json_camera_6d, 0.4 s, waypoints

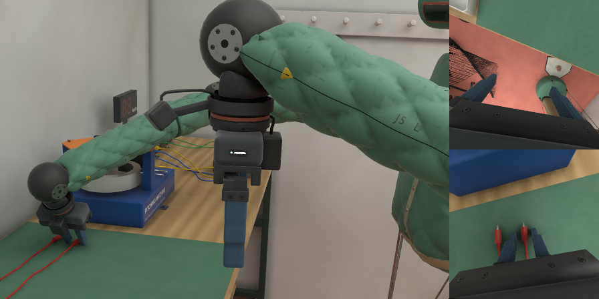R -363 218 1262, 7 71 70, 98 8 -18, 30. L 12 91 581, -3 96 26, 4 -26 96, 110. Base. Camera 572, 3 -96 -26
{"right": {"position": [-0.363, 0.218, 1.262], "rotation": [0.182, -0.703, 0.687, 0.981, 0.080, -0.177], "gripper": 0.030}, "left": {"position": [0.012, 0.091, 0.581], "rotation": [-0.999, -0.043, 0.032, 0.042, -0.262, 0.964], "gripper": 0.110}, "base": [0.000, 0.000, 0.000]}

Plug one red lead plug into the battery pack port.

{"right": {"position": [-0.364, 0.219, 1.262], "rotation": [0.181, -0.703, 0.688, 0.981, 0.080, -0.177], "gripper": 0.000}, "left": {"position": [0.012, 0.091, 0.581], "rotation": [-0.999, -0.044, 0.032, 0.043, -0.261, 0.964], "gripper": 0.110}, "base": [0.000, 0.000, 0.000]}
